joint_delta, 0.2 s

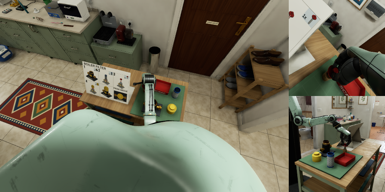R joints -41 14 89 1 -66 -2, 518 412 980, 0 0 -100, 74 68 0, 17, tips 20 38 148, 31 76 150, 8 74 149, -13 52 68. Torso joints 837. Camera 80 43 1800, 37 32 -87, 65 -76 0

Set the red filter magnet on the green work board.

R501500501501499499507t500496500i500504500m500503500r500500500
